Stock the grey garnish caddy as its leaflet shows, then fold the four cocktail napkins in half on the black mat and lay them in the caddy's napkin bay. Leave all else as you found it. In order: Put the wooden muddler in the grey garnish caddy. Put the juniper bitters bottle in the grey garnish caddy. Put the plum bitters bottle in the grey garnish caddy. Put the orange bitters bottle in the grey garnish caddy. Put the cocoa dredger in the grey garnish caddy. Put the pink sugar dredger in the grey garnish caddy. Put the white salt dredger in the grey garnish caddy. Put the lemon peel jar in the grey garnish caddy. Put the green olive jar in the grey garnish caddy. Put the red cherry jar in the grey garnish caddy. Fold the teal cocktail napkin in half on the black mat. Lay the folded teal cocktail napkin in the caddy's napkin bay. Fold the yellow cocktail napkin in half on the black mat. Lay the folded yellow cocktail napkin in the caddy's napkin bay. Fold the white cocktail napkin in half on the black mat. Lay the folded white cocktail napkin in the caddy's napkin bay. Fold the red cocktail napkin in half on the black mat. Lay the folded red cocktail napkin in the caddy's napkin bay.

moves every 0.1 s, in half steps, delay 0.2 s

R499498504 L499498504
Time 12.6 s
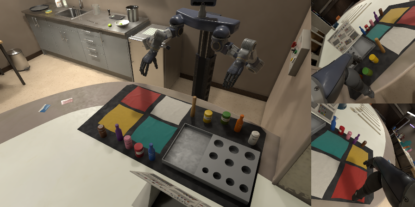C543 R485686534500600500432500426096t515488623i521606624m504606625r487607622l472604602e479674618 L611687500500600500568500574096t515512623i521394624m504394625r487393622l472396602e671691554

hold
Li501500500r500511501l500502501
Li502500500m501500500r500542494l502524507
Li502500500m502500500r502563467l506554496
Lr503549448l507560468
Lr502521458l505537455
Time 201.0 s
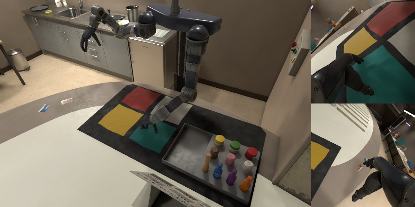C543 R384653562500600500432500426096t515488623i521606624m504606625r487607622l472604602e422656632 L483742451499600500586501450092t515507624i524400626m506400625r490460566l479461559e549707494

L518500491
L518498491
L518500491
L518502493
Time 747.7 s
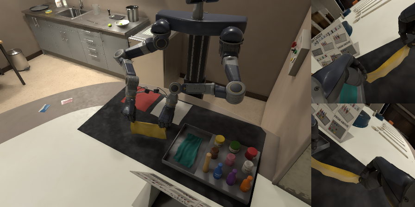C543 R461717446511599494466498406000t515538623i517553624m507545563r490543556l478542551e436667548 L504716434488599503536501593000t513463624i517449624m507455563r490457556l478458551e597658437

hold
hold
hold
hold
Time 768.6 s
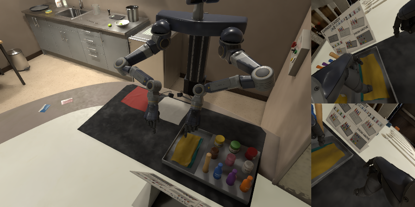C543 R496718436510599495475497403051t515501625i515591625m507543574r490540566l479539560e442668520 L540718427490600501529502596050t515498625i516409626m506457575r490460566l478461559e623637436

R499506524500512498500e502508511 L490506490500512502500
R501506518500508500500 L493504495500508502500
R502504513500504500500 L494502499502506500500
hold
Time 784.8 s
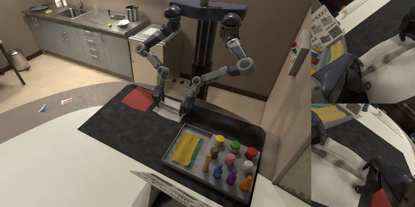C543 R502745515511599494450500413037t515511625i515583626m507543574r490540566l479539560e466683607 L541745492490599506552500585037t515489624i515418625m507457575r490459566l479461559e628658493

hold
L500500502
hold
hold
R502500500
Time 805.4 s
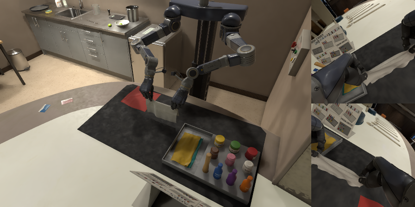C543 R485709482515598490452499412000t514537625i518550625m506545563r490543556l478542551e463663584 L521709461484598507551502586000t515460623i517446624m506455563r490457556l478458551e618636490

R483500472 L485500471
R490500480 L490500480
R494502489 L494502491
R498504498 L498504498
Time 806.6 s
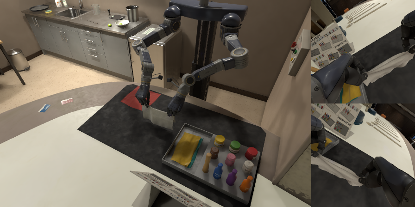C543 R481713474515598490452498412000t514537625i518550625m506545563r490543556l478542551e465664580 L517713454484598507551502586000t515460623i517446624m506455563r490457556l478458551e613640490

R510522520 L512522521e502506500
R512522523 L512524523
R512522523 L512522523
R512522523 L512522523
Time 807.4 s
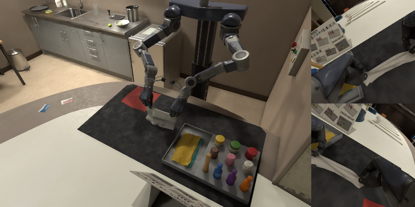C543 R485724483515598490452498412000t514537625i518550625m506545563r490543556l478542551e465672587 L522724462484598507551502586000t515460623i517446624m506455563r490457556l478458551e618646490

R514522525e500508512 L514520525e506512501
R513520527e500508512 L515518527e506510501
R515518527 L515518527e507516503
R517518530 L517518530e509518504
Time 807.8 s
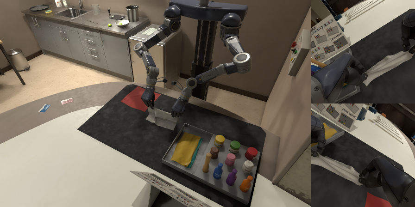C543 R488729487514598490452498412000t514537625i518550625m506545563r490543556l478542551e465675591 L524728467484598507551502586000t515460623i517446624m506455563r490457556l478458551e620649491

R518516532502498500500 L518518532e511518504
R516516532 L516518532e511516504
R517516530500500500500 L517516528e509514504
R515516527 L515516527
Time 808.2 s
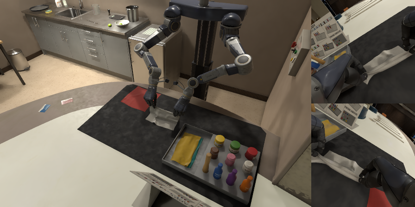C543 R491732493515598490452498412000t514537625i518550625m506545563r490543556l478542551e466677595 L527732472484598507551502586000t515460623i517446624m506455563r490457556l478458551e622652491

R514516525 L514516525
R512516523 L514516523
R514516523 L514516523
R512516523 L512516523
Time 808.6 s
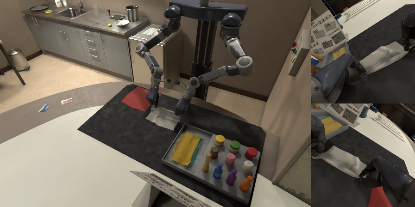C543 R494736499515598490452498412000t514537625i518550625m506545563r490543556l478542551e467681599 L530736478484598507551502586000t515460623i517446624m506455563r490457556l478458551e625655492

R512516523 L512516523
R512514523502500500500 L512516523502500498500
R514516523502500498500 L512516523504500499500e502506502
R510516520504500499500 L512514523504500499500e500504502
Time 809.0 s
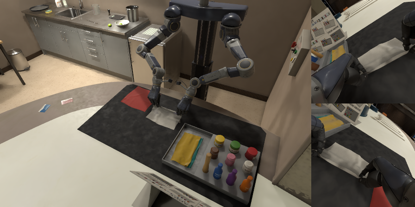C543 R496740503515598490452498412000t514537625i518550625m506545563r490543556l478542551e468684604 L533740482484598507551502586000t515460623i517446624m506455563r490457556l478458551e628659494

R510514520505500497500 L510512520505500497500e500504502
R509510516505500497500 L509510516505500497500e498500500
R508506514507500497500 L508506512505500497500
R506504511507500497500 L506504511507500497500
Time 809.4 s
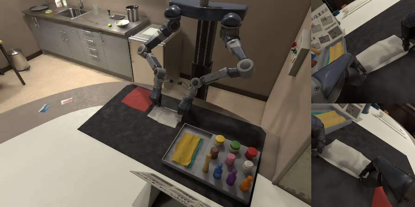C543 R499743507516598493452501412000t514537625i518550625m506545563r490543556l478542551e469686606 L535743487485598510551499586000t515460623i517446624m506455563r490457556l478458551e628661495

R504502509507500497500 L506504509507500495500
R505502507505500497500 L505502507505500497500
R503500505505500497500 L503500505504500499500
L503500505502500498500
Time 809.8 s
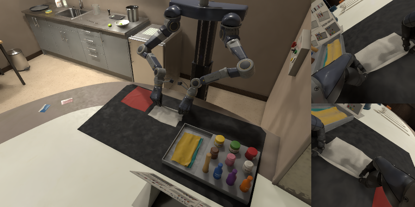C543 R500745510518598498452507412000t514537625i518550625m506545563r490543556l478542551e469686606 L537745489488598515550493586000t515460623i517446624m506455563r490457556l478458551e628660494

hold
hold
hold
R501496506498500502500t503519493i502484493m500500501r499500501e496494501 L495494503t501488496i502512495m500500501r500500501
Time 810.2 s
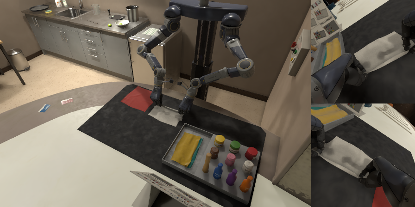C543 R501745510520598500452509412000t513537625i518550625m506545563r490543556l478542551e469685605 L537745490489598516550491586000t515460623i517446624m506455563r490457556l478458551e628659494

R499492508t502505497i499499498m500499505r500498503l501498502 L493490503t500500499i500500499m500502503r500502504l501501503
R497490504500500500500t502489499i498519501m500499509r500498505l501498505 L494490499t500514501i499486501m500500506r500502507l501503505
R496492497502500498500t502484500i498524501m500501507r500498508l501498507 L496492497502500498500t500519501i499481501m500501506r500502508l500501504
R497496495505500497500t501483500i498521500m500500503l500499506 L497494495t500517501i499483501l500501502
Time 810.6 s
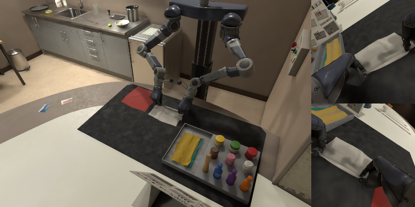C543 R500744511519598499452508412000t513537624i517552625m506544566r490541558l479540552e468684606 L536744490489598516550491586000t515461623i516446624m507456565r490458558l479459553e627659494

R497498495505500497500t500491500i499508499m500500502r500500504 L497496493504498499500m500500502r500501503l500500502
R499500496r500500502 L497500493505500497500t500503500m500500505r500500502
R499504496502500498500i500499500m500500502 L499504496l500500502
R498506498502500498500m500500502 L500506500502500498500
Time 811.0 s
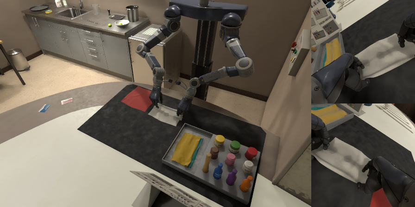C543 R499743510521598502453512413023t515521624i515574625m506544572r490540565l479539559e467683604 L535743488490598519550488586023t515479624i515427625m507456570r490460565l478461557e626657493

R500504500 Ll501500502
L502502502
hold
L502500502
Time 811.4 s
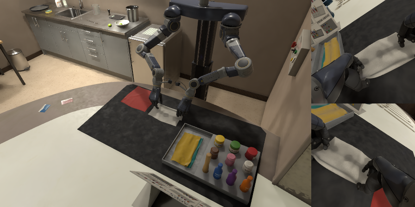C543 R499744509522598503453513413024t515520624i515573625m506544574r490540566l479539559e468683603 L535744488492598520550486586024t515480624i515426625m507457575r490460566l479461559e624657493

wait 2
R502500502
L502500502
R500502502 L502502502
hold
R502500502
Lt500499500i500501500
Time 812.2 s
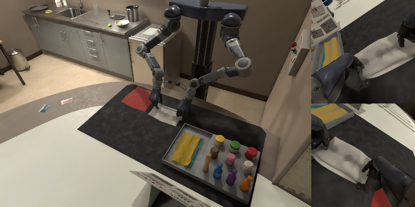C543 R499745509522598503453513413024t515520624i515573625m506544574r490540566l479539559e468683603 L535745488492598520550486586024t515480624i515426625m507457575r490460566l479461560e624657493

Lt500495499i500505499m500500499r500500499l500500499
Lt501491499i501509499m500500497r500500497l500500497
Lt500501500i500499500m499500500r500501500l500501500
Lm500500501r500500501l500500501
Lt499505501i499495501
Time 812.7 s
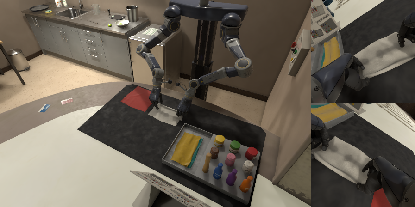C543 R499745509522598503453513413024t515520624i515573625m506544574r490540566l479539559e468683603 L535745488492598520550486586015t516474623i516433624m507457573r490460565l479461558e624657493

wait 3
L500500502
R502502502 L500502502
R502504502 L502502502
R502504502
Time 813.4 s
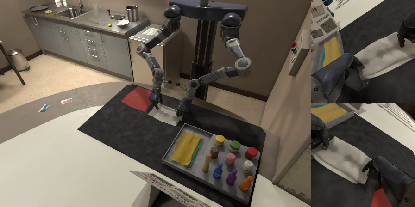C543 R499745509522598503453513413024t515520624i515573625m506544574r490540566l479539559e468683603 L535745488492598520550486586023t515480624i515427626m507457574r490460566l478461559e624658493

R500504502 L502502502
R502506502
Rt500501500
hold
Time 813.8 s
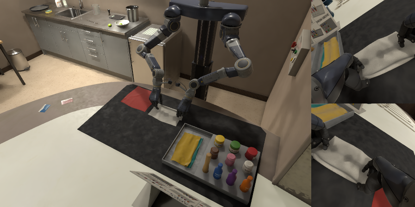C543 R499746509522598503453513413023t515520624i515573625m506544574r490540566l479539559e468684603 L535745488492598520550486586023t515480624i515427626m507457574r490460566l478461559e624658493

R503504505 L502502502
R504504509 L505502507
R506504511 L506502511
R508504514 L506502511
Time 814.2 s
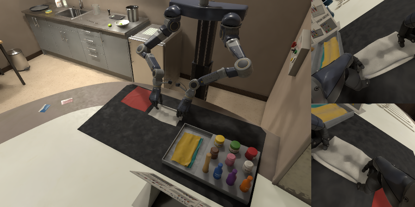C543 R499746509522598502453512413023t515520624i515573625m506544574r490540566l479539559e468684603 L535745488491598520550487586023t515480624i515427626m507457574r490460566l478461559e624658493

R508502514i501499500 L508502514
R507504516 L509502516
R508504514i500498500 L508502514
R510502514 L508502514i500502499
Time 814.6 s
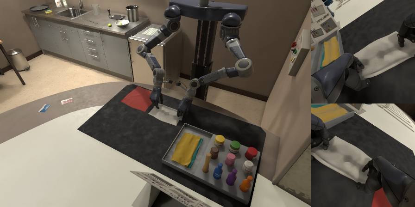C543 R500746511522598502453512413024t515521624i515575625m506544574r490540566l479539559e469685605 L537745490491598520550487586023t515480624i515426626m507457574r490460566l478461559e626659494

R510502514 L508502514
R507504516i500497500 L508502514
R507504516 L508502514
R508504514 L508502514
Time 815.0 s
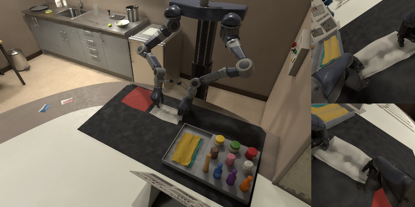C543 R502746513522598502453512413023t515521624i515574625m506544574r490540566l479539559e469685606 L538746492491598520550487586022t515480624i515428625m507457574r490460566l478461559e627660494

R508502514 L508502514i500500501
R508502514 L506502511
R508504514 L506502511
R506504511 L508504512i500502500
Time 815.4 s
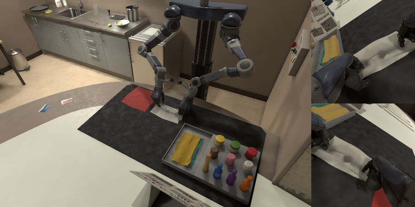C543 R503746516522598502453512413023t515521624i515573625m506544574r490540566l479539559e469686609 L539745494491598520550487586023t515480624i515426626m507457574r490460566l478461559e628661495

R506504511 L506504511
L504504511i500503500
R505504507 L504504509
Li500503500
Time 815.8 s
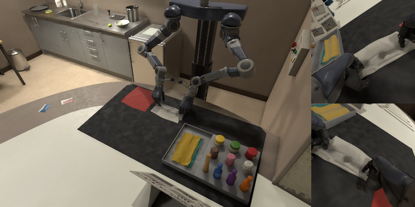C543 R504746517522598502453512413023t515521624i515573625m506544574r490540566l479539559e470687610 L540745496491598520550487586023t515480624i515426626m507457574r490460566l478461559e629661495

hold
hold
Li500503499
R503504507 L503504507
R505504507 L505502507
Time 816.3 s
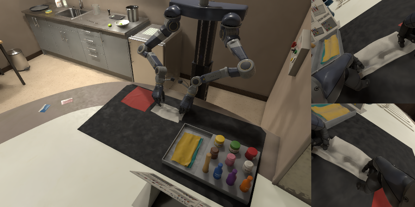C543 R504746517522598502453512413023t515521624i515573625m506544574r490540566l479539559e470687610 L540745496491598520550487586023t515480624i515427626m507457574r490460566l478461559e629661495

R504504509 L506502509
R506504511 L506502511
R506504511 L508502514i500500501
R506502511 L507502516
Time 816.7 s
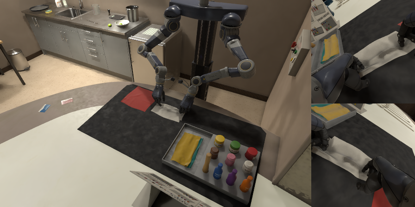C543 R504746518522598502453512413023t515521624i515573625m506544574r490540566l479539559e470687611 L541746497491598520550487586022t515480624i515429625m507457574r490460566l478461559e630662495

R506504511 L507504516
R506504511 L508504514
R506504511 L508504514
R504504509 L508504514i500502499
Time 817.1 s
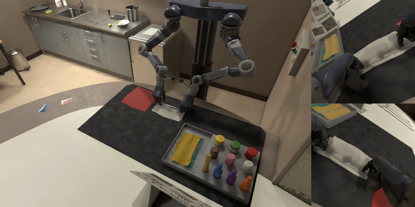C543 R505746520522598502453512413023t515521624i515573625m506544574r490540566l479539559e470687612 L542745500491598520550487586023t515480624i515426626m507457574r490460566l478461559e631663496

R505504507 L506504511
R505502507 L504504509
R505502507
L503502505
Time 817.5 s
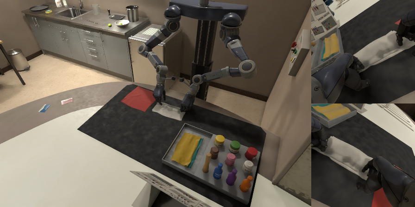C543 R506746520522598502453512413023t515521624i515573625m506544574r490540566l479539559e470688613 L543746501491598520550487586023t515480624i515427625m507457574r490460566l478461559e632663496

hold
hold
R502500502 L501498504500500500500
R502494502500500502500i500499500 L502494502498500502500
R500488500498500502500 L500488500
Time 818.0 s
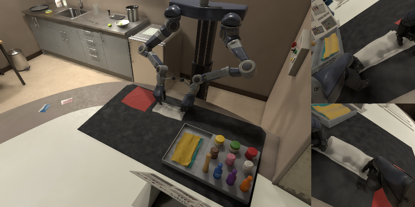C543 R506745521522598502453513413022t515521624i515573625m506544574r490540566l479539559e470688613 L543745502491598520550487586023t515480624i515428625m507457574r490460566l478461559e632663496

R500482500495500503500 L498482498495500503500i500499501
R498480500493500505500i500501500 L498478498493500505500
R500480500491500504500 L500478500491500504500
R500482500491500504500 L500480500491500504500
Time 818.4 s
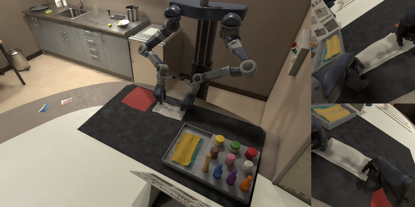C543 R505742520519598499452509412022t515521624i515572625m506544574r490540566l479539559e470687614 L542742501489598517550491586023t515480624i515427626m507457574r490460566l478461559e634663497

R500484500493500505500 L498484500493500505500
R500488500493500503500 L500490498493500503500
R500494500496500501500 L500494500495500503500
R500498500498500502500 L500498502498500502500
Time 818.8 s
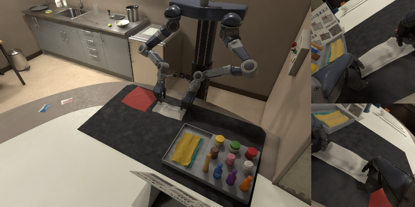C543 R505739520516598494452502412023t515521624i515573625m506544574r490540566l479539559e470688616 L542739500486598511550498586023t515480624i515427626m507457574r490460566l478461559e635663497

hold
hold
hold
R499500504t500505500i500495500 L502502500498500500500t500498500i500504499e493496497
R499504506500500502500 L502506500t501490499i501511498m500500499r500500499l501500499
